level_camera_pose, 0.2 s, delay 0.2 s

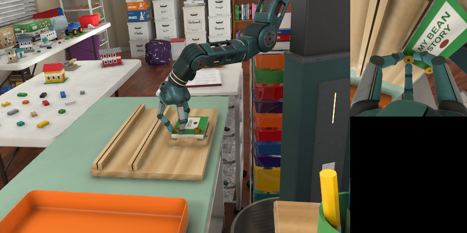R -32 499 1084, 0 100 0, 99 0 -17, 25, tips 0 -21 152, 18 10 153, -17 10 152. Base. Camera 1340, -3 39 92, 100 8 0
R492625521500600500599500483025t500500500i500500500m500500500 B500500500

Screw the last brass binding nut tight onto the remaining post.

R492624521500600500598500521007t500506498i492495497m507496497
